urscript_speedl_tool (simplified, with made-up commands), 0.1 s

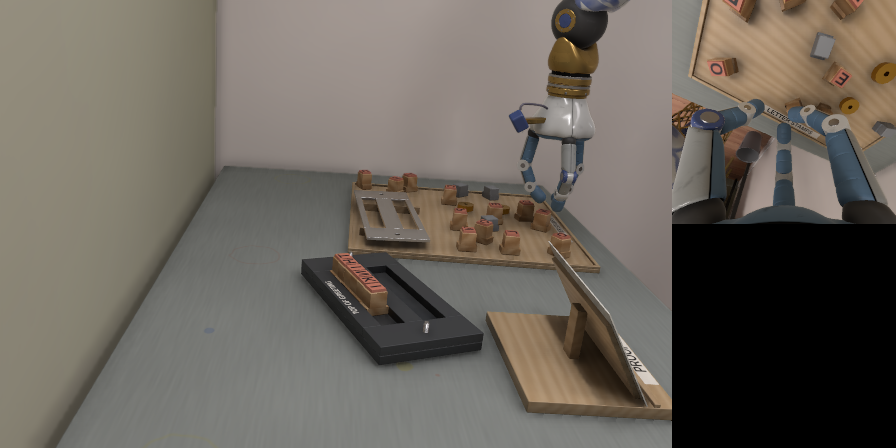R 340 280 1020, 0 100 -1, -1 1 100, 25, tips 0 -34 147, 12 7 146, -12 7 147. Base. Camera 347, 2 32 95, 100 -6 0

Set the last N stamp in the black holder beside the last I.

speedl(in_tool([-0.026, 0.028, 0.007, 0.00, -0.01, 0.14]), a=5)
rq_move(210)
set_thumb([0.000, 0.000, 0.000])
set_index([0.000, 0.000, 0.000])
set_middle([0.000, 0.000, 0.000])
set_base([0.000, 0.000, 0.00])
